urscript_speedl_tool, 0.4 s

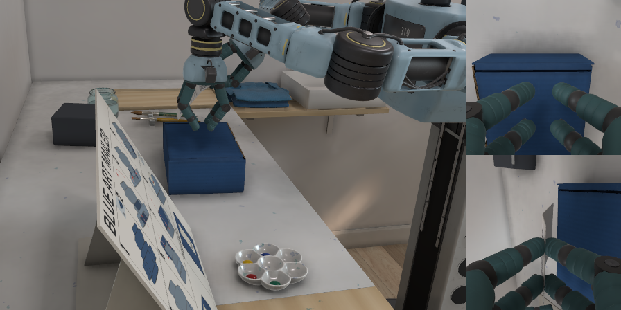R -33 287 1140, -75 65 -12, 64 76 11, 0, tips 19 -5 130, 19 7 130, -19 6 131, -19 -5 131. L -45 335 988, -3 100 -1, -99 -3 -17, 14, tips 18 15 131, 19 -15 131, -19 -15 131, -19 14 131. Base. Camera 486, 2 38 92, 100 -5 0

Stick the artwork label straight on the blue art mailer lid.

speedl(in_tool([-0.007, 0.006, -0.006, 0.01, -0.01, -0.01]), a=5) # right
rq_move(255) # right
set_thumb([0.000, 0.000, 0.000]) # right
set_index([0.000, 0.000, 0.000]) # right
set_middle([0.000, 0.000, 0.000]) # right
set_ring([0.000, 0.000, 0.000]) # right
speedl(in_tool([0.001, 0.000, 0.000, 0.00, 0.00, 0.00]), a=5) # left
rq_move(222) # left
set_thumb([0.000, 0.000, 0.000]) # left
set_index([0.000, 0.000, 0.000]) # left
set_middle([0.000, 0.000, 0.000]) # left
set_ring([0.000, 0.000, 0.000]) # left
set_base([0.000, 0.000, 0.000])
